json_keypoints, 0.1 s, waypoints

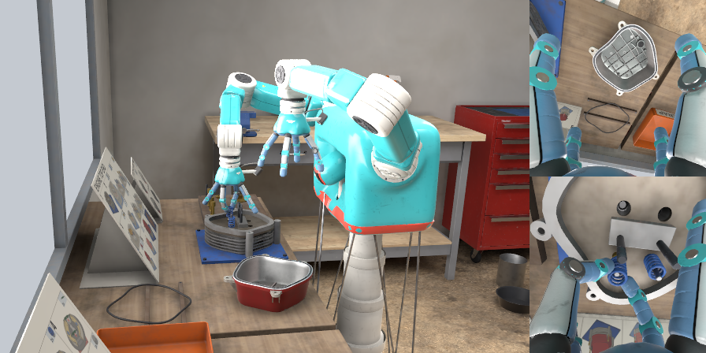R 407 -63 935, -1 1 -100, 60 80 0, 14, tips 0 -14 123, 85 0 118, 0 14 123, -85 0 118. L 299 240 1140, -1 1 -100, -90 43 1, 126, tips 0 73 123, 73 0 123, 0 -73 123, -73 0 123. Base. Camera 600 1528 1469, -18 -95 -26, -98 17 3
{"right": {"points": [408.3, -64.8, 1054.5, 396.8, -77.2, 934.5, 417.4, -49.6, 934.6], "thumb": [0.0, -14.3, 122.6], "index": [85.0, 0.0, 117.5], "middle": [0.0, 13.6, 122.8], "ring": [-85.0, 0.0, 117.5]}, "left": {"points": [299.8, 239.6, 1259.7, 233.1, 271.7, 1140.3, 365.0, 209.0, 1139.1], "thumb": [0.0, 72.7, 123.1], "index": [72.8, 0.0, 123.1], "middle": [0.0, -72.8, 123.1], "ring": [-72.8, 0.0, 123.1]}, "base": [0.0, 0.0, 0.000]}

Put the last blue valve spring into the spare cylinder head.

{"right": {"points": [407.3, -62.6, 1049.2, 400.6, -71.2, 929.3, 412.5, -55.2, 929.1], "thumb": [0.0, -5.1, 118.3], "index": [85.0, 0.0, 117.7], "middle": [0.0, -1.2, 115.0], "ring": [-85.0, 0.0, 117.7]}, "left": {"points": [299.5, 239.3, 1259.7, 232.4, 270.7, 1140.3, 365.3, 209.8, 1139.1]}}
